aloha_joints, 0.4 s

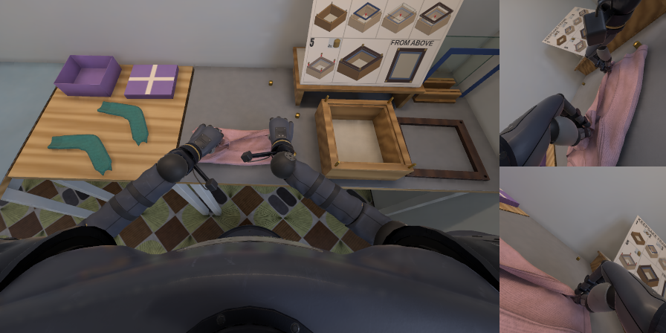R joints 10 22 -51 107 -38 -61 69, 516 -84 808, 49 -3 -87, 87 -2 49, 0, tips 14 39 126, 22 50 125, 4 49 126, -13 47 122, -28 49 109. L joints 0 36 -38 120 -1 -39 16, 462 110 821, 47 -3 -88, -69 61 -39, 0, tips 15 -39 126, 21 -51 126, 3 -51 126, -12 -47 121, -27 -49 110. Torso joints 721. Base. Head 0 66. Camera 109 0 1409, 41 0 -91, 0 -100 0
[0.001, 0.628, -0.659, 2.088, -0.024, -0.674, 0.282, 0.00, 0.015, -0.039, 0.126, 0.021, -0.051, 0.126, 0.003, -0.051, 0.126, -0.012, -0.047, 0.121, -0.027, -0.049, 0.110, 0.181, 0.392, -0.897, 1.861, -0.660, -1.071, 1.205, 0.00, 0.014, 0.039, 0.126, 0.022, 0.050, 0.125, 0.004, 0.049, 0.126, -0.013, 0.047, 0.122, -0.028, 0.049, 0.109, 0.721, 0.000, 0.000, 0.000, -0.001, 1.151]

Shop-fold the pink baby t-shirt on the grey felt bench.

[-0.056, 0.608, -0.639, 2.065, -0.097, -0.599, 0.294, 0.00, 0.016, -0.058, 0.119, 0.020, -0.040, 0.122, 0.004, -0.047, 0.124, -0.012, -0.047, 0.121, -0.027, -0.050, 0.110, 0.163, 0.391, -0.903, 1.845, -0.735, -1.044, 1.250, 0.00, 0.017, 0.059, 0.118, 0.020, 0.040, 0.122, 0.005, 0.043, 0.123, -0.013, 0.047, 0.122, -0.028, 0.050, 0.109, 0.721, 0.000, 0.000, 0.000, 0.001, 1.150]
